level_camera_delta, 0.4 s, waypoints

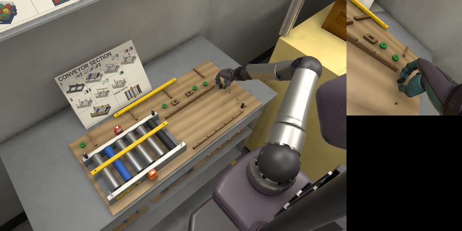R 260 1091 931, -4 100 5, -62 -6 78, 21, tips 14 29 124, 24 65 126, 6 65 125, -10 40 66, -21 39 60. Base. Camera 1130, -1 83 56, 100 1 0

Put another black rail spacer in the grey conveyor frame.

R500500500500500500479t501509501i500491500m500491500r500500500l500501500 B500500500
